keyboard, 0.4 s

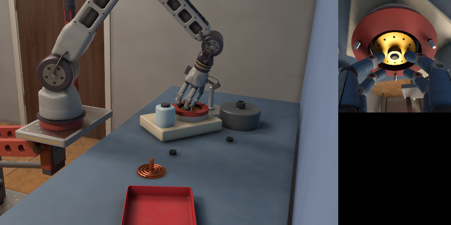R 84 456 1371, -30 94 17, -49 0 -87, 33, tips 19 -24 146, 18 25 146, -18 24 147, -18 -24 147. Camera 551, 1 34 94, 100 -4 0

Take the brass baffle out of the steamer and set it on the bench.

> x16 thumb 0 10 0 index 0 -9 0 middle 0 -6 0 ring 0 10 1
